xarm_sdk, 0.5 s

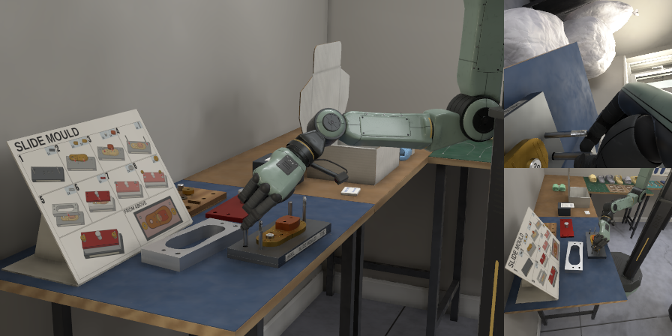R 182 527 76, 40 48 -78, -67 74 11, 0, tips 20 45 148, 22 69 149, 8 54 76, -14 52 67. Base. Camera -1077 1223 545, 85 -47 -24, -49 -87 0
arm.set_servo_cartesian([182.4, 527.3, 76.3, 172.3, 37.7, -142.4])
arm.set_gripper_position(0)
arm.move_thumb(19.9, 45.4, 148.1)
arm.move_index(21.7, 69.2, 149.4)
arm.move_middle(8.1, 54.1, 75.8)
arm.move_ring(-14.2, 52.0, 67.3)
base.move(0.0, 0.0, 0.0)

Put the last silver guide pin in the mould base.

arm.set_servo_cartesian([182.2, 527.9, 71.7, 173.4, 38.1, -141.8])
arm.move_thumb(20.7, 53.4, 145.5)
arm.move_index(22.7, 62.6, 147.3)
arm.move_middle(8.1, 53.7, 76.0)
arm.move_ring(-14.2, 52.0, 67.4)
base.move(0.1, 0.0, 0.0)
